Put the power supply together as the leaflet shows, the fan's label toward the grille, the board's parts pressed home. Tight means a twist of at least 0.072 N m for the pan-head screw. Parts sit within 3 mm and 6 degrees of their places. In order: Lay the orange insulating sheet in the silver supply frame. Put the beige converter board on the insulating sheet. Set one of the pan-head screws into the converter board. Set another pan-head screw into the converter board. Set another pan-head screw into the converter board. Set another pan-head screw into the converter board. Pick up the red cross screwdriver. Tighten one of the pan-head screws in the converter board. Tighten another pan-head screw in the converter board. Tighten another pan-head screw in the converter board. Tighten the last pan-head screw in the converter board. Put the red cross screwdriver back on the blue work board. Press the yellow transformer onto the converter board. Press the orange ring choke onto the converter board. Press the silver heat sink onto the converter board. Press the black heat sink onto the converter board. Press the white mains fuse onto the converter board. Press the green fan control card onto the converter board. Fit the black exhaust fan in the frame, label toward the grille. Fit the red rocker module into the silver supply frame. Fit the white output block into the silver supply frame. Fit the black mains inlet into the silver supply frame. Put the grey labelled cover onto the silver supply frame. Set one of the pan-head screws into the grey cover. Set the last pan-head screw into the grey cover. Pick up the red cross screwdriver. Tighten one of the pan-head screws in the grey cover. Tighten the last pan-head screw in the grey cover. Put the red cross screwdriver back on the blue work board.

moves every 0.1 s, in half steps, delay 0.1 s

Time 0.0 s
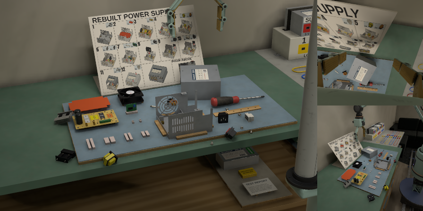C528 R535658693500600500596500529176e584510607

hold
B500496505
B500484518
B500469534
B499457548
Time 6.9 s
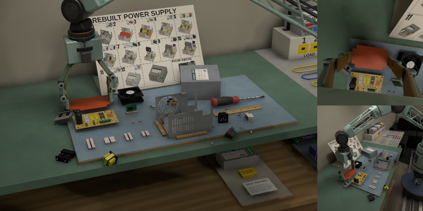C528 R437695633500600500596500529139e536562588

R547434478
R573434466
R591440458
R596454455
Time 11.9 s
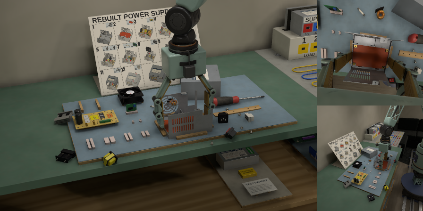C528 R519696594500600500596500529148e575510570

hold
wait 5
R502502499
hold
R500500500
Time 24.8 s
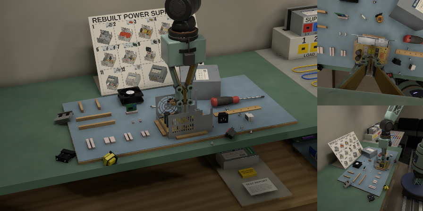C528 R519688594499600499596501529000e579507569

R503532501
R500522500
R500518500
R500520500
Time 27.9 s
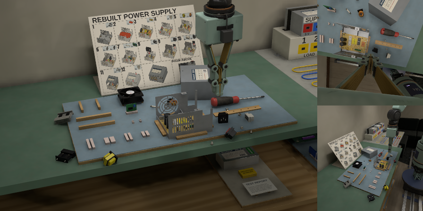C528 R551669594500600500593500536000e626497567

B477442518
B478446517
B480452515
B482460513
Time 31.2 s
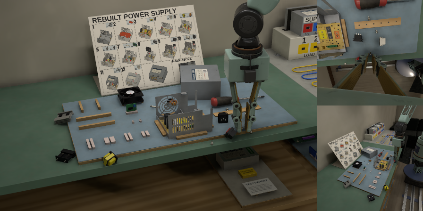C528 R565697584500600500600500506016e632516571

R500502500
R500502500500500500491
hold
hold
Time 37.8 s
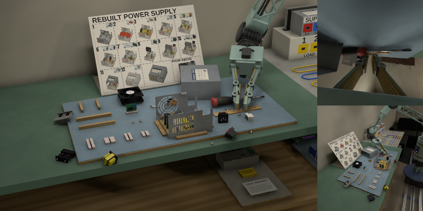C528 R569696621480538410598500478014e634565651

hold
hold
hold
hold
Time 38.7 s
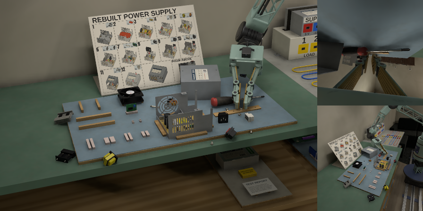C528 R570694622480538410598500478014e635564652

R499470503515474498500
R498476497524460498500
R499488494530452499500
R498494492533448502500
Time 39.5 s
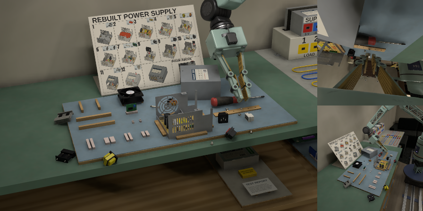C528 R570689621526569432593501537014e622553626

R499498494530446517500
R497500495530446520500
R497498495528446521500
R497498495525446525500
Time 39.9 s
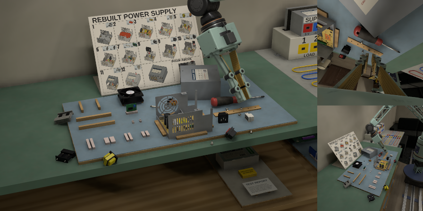C528 R569688620537584461570502571014e621542609

R495500496522446527500
R497500495519446529500
R497502495517448530500
R497502495513448532500
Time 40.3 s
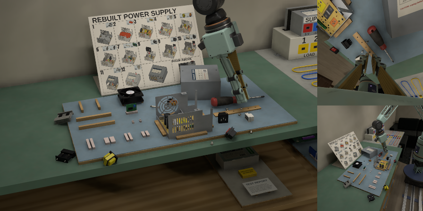C528 R569689619529595487536502593014e627528595

R494504494510448534500
R497506495505450534500
R498506497503456530500
R499510498500470521500
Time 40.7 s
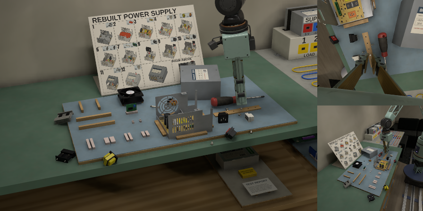C528 R568690618508600499498501600014e636517590

R499514498499486510500
R500512500499496503500
hold
hold
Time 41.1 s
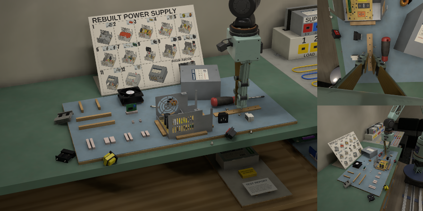C528 R568692617500600500487500599014e637517590

hold
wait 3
R499506503
R499512503
R501516502
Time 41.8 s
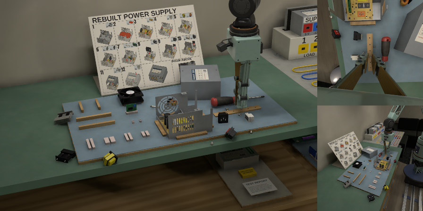C528 R568693618501600500488500599014e636517591

R500514500501500502500
R500510500
hold
hold
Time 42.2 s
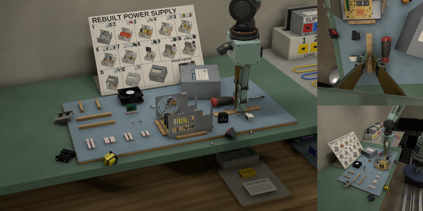C528 R568696618500600500488500599014e636518591

R500498500500500500494
hold
hold
hold
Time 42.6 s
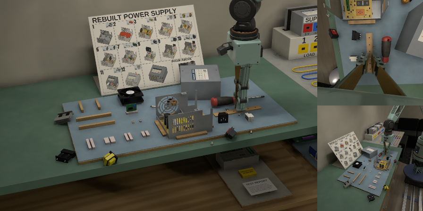C528 R568695618500600500488500599008e636518591

hold
hold
R500500500500500500497
R500496500
R500490500
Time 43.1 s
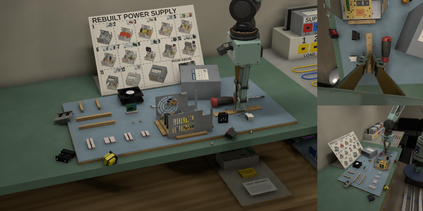C528 R568695618500600500488500599007e636518591

R497482499500498500500
R487470494500484500500
R472458484500466500500
R450456473499452498500
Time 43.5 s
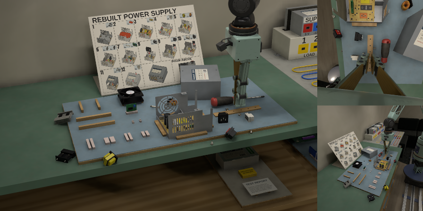C528 R565689616500600500475500597007e638515588

R434462464499444498500
R422466457500440500500
R419464454500438500500
R416468453498438501500
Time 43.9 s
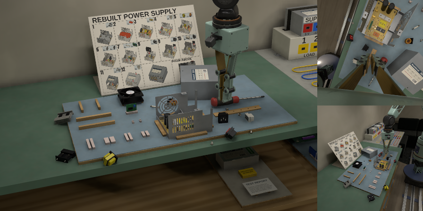C528 R549680607501600500435500576007e633518582

R413472453498438501500
R415474452499440503500
R415478452499440503500
R414484454498440504500
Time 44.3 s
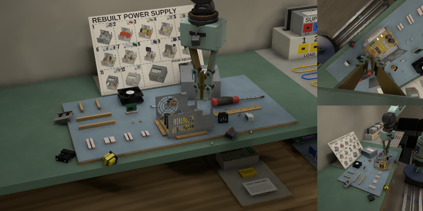C528 R530674597502600500408501539007e625524575

R415490456498440504500
R420500456499440503500
R424512456499440503500
R434534461498442505500
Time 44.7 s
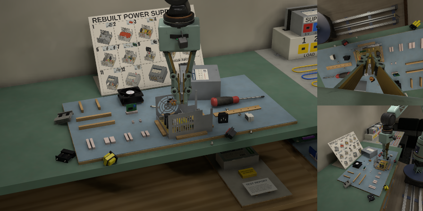C528 R513673587502600500400502493007e615534570

R448554470498448505500
R472560475499468503500
R494556478499488503500
R504544486
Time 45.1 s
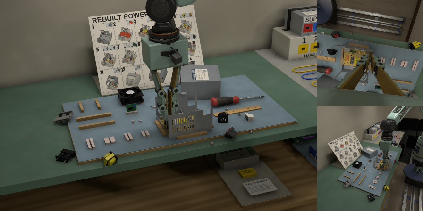C528 R506685580502600500406502467007e607543567

R505530497
R503522501499502503500
R500512500
R500506500
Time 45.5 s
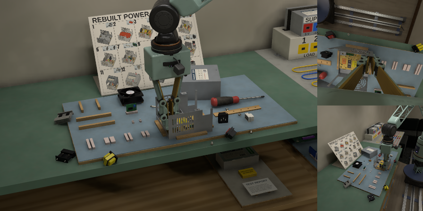C528 R507690580500600500405500468007e607544567

hold
hold
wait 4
R500506500
R502510499
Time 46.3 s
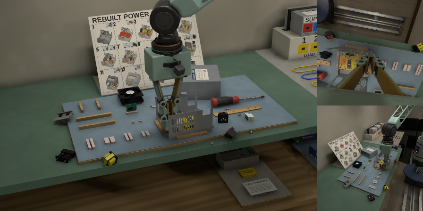C528 R507690580500600500405500468007e606544567

R503514501
R503512501
R500510500
R500506500
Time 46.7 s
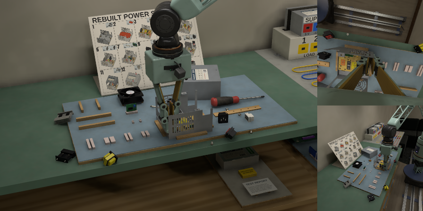C528 R507693580500600500405500468007e606545567

hold
R500502500
hold
hold
R500502500500500500505
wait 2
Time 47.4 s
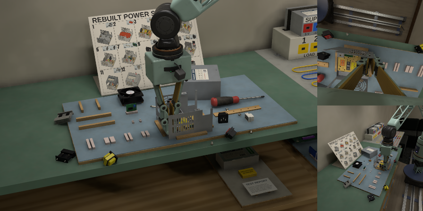C528 R507693580500600500405500468007e606545567

hold
hold
hold
R500500500
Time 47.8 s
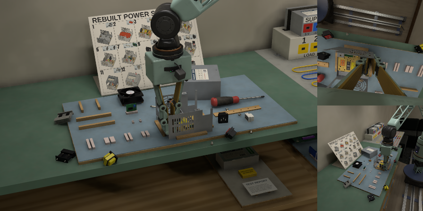C528 R507693580500600500405500468012e606545567

R500496500
R500488500
R500482500
R500474500
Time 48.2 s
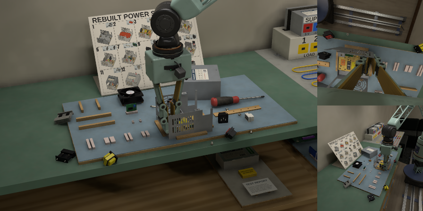C528 R507691580500600500405500468012e607544567

R500470500
R498468501
R498466504
R496458514500504500500
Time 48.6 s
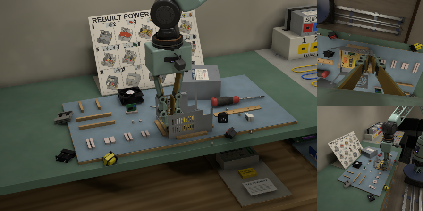C528 R507684580500600500405500468012e609541567

R494450522500510500500
R494464522500530500500
R495486519499550498500
R497494520499560498500
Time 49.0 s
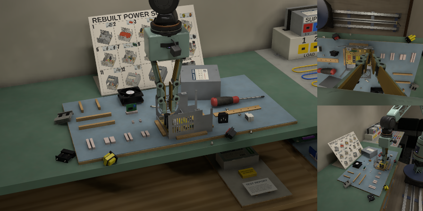C528 R506676585500600500401500490012e610539569

R497494523500560500504
R496492525500560500500
R495494528500560500500
R495492528500560500500
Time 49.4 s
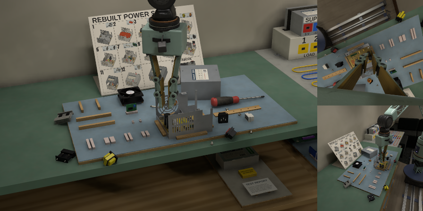C528 R505675590500600499407500536016e610540573

R497490527500558500500
R496494530502558499500
R496496530502560499500
R494494531500560500500
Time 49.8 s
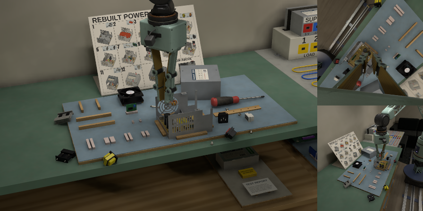C528 R504673597500600500432500573016e610541576

R495492532500560500500
R494494531500560500500
R494496531501558502500
R495496532503558501500
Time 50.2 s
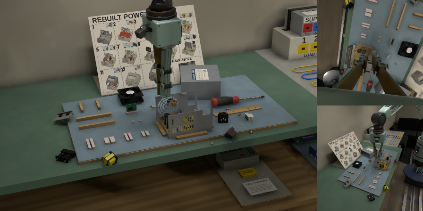C528 R503672603500600499472501596016e610543580

R495496532500560500500
R494498531500560500500
R495498532500560500500
R495498532500560500500
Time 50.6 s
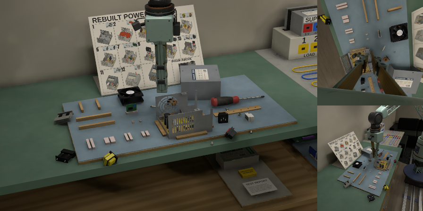C528 R502671610500600499518501598016e609545584

R495500535500558500500
R494500533500558500500
R494502531502560499500
R495502532502560499500
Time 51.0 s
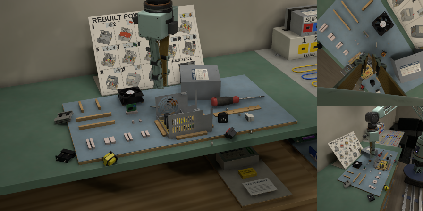C528 R500671618500600499560500580016e608548588

R495504532501558502500
R495506532501560502500
R494506531500560500500
R494508531500560500500
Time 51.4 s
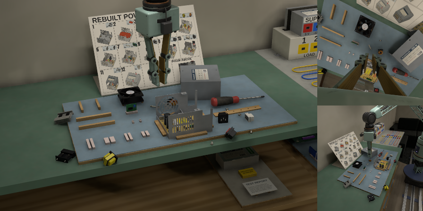C528 R499672625500600499589500545016e607552592

R495510532500560500500
R495512532502560499500
R494516531503558501500
R495516528501558502500
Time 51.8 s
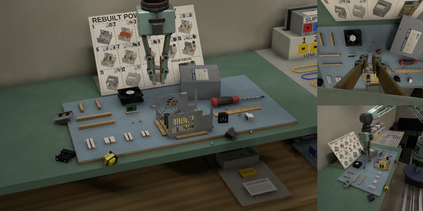C528 R498675632500600500600500501016e605556596

R495518528501560502500
R495524528500560500500
R497526527500560500500
R497530527501558502500
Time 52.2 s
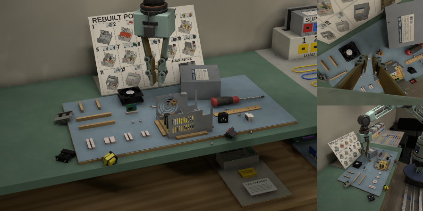C528 R497679638500600499590499456016e603562600

R495536524501558502500
R496542521500556500500
R496546518500552500500
R499538510501540502500
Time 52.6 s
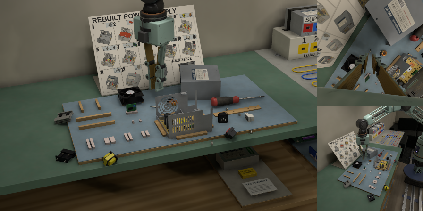C528 R496688643500600499563499422016e601568603

R498524505503524501500
R499508503503510501500
hold
hold
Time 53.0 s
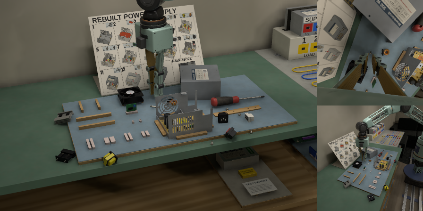C528 R496692644500600500554500416016e601570603

hold
hold
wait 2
R500508500
R500514500500498500500
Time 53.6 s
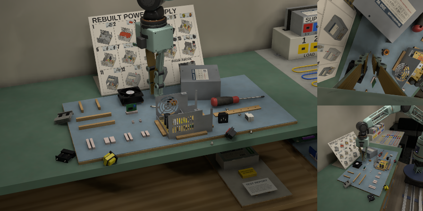C528 R496692643500600500554500416016e601570603

R501522502
R501522502498498501500
R500518500
R500510500500498500500
